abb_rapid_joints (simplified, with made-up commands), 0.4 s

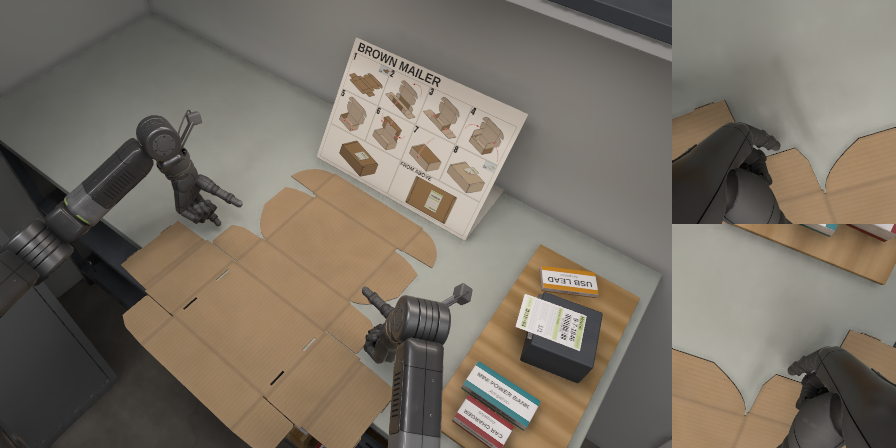R joints 74 34 -61 73 84 -84 141, 609 -143 917, 26 82 -50, -16 -47 -87, 72, tips 15 -12 123, 15 105 124, 6 43 74, -10 40 66, -22 39 60. L joints 62 32 -30 68 63 -103 125, 608 254 917, 26 -78 -57, 18 -54 82, 72, tips 15 12 123, 16 -106 124, 6 -43 74, -10 -40 66, -21 -39 60. Torso joints 261. Base. Camera 184 -390 1832, 48 38 -79, 64 -77 1
T_ROB_R: MoveAbsJ [74.3,34.3,-61.0,73.0,83.9,-83.8,141.0], v10, fine, tool0;
T_ROB_R: g_MoveTo 71.5;
T_ROB_R: Set_thumb [15.2,-12.2,123.0];
T_ROB_R: Set_index [15.0,105.2,123.9];
T_ROB_R: Set_middle [6.0,43.5,74.3];
T_ROB_R: Set_ring [-9.8,40.2,66.3];
T_ROB_R: Set_little [-21.5,38.6,59.9];
T_ROB_L: MoveAbsJ [62.4,32.4,-29.6,68.4,62.7,-103.1,125.5], v10, fine, tool0;
T_ROB_L: g_MoveTo 71.8;
T_ROB_L: Set_thumb [15.1,12.2,123.0];
T_ROB_L: Set_index [15.7,-105.8,123.6];
T_ROB_L: Set_middle [6.0,-43.4,74.3];
T_ROB_L: Set_ring [-9.7,-40.4,66.2];
T_ROB_L: Set_little [-21.5,-38.6,59.9];
Set_torso [261.2];
Set_base [0.0,0.0,0.0];

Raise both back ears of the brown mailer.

T_ROB_R: MoveAbsJ [73.3,35.5,-61.0,76.5,83.5,-83.4,143.7], v40, fine, tool0;
T_ROB_R: g_MoveTo 71.6;
T_ROB_R: Set_thumb [14.9,-12.0,123.1];
T_ROB_R: Set_index [15.1,105.1,123.9];
T_ROB_R: Set_middle [6.0,43.5,74.2];
T_ROB_R: Set_ring [-9.8,40.2,66.2];
T_ROB_R: Set_little [-21.3,38.6,59.9];
T_ROB_L: MoveAbsJ [61.3,33.1,-29.2,70.0,63.2,-103.4,125.6], v20, fine, tool0;
T_ROB_L: g_MoveTo 72.1;
T_ROB_L: Set_thumb [15.0,12.0,123.1];
T_ROB_L: Set_index [15.6,-105.8,123.5];
T_ROB_L: Set_middle [6.0,-43.4,74.2];
T_ROB_L: Set_ring [-9.8,-40.4,66.1];
T_ROB_L: Set_little [-21.3,-38.6,59.8];
Set_base [0.0,-0.1,0.0];
